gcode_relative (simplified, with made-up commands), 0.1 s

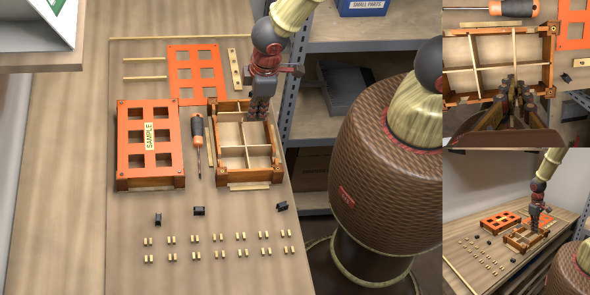R 326 -253 99, -6 -12 -99, -40 -91 14, 3. Base. Camera 978 623 1208, -35 -55 -75, -87 48 5

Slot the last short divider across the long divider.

G91 G1 X0.5 Y0.7 Z-0.6 A0.0 B0.0 C0.0 S0.0
